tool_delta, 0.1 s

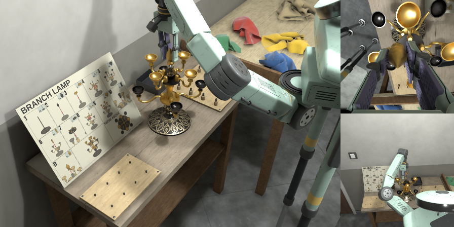R 13 656 1090, 7 100 -3, -71 7 70, 28. Base. Camera 981, 1 64 77, 100 -2 0

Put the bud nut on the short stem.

R470524506493503487489 B500500500
